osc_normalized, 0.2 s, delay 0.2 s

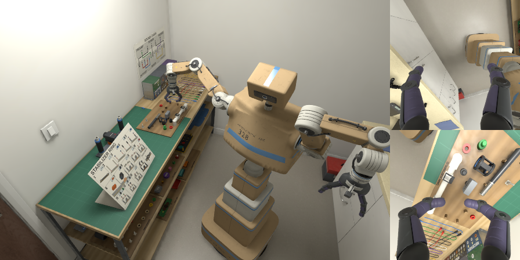R -13 -757 171, 0 0 -100, 77 -63 0, 34, tips 0 -26 130, 0 25 131. L 223 455 384, 0 0 -100, 0 -100 0, 126, tips 0 75 146, 0 -74 147. Base. Camera 976 379 1164, -56 -52 -65, -68 73 1

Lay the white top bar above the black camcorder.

[-0.136, 0.020, -0.230, 0.007, -0.008, -0.291, 0.45, 0.000, 0.000, 0.000, 0.000, 0.000, 0.000, -0.002, -0.002, 0.001, 0.000, 0.000, 0.000, -1.00, 0.000, 0.000, 0.000, 0.000, 0.000, 0.000, 0.000, 0.000, 0.000]
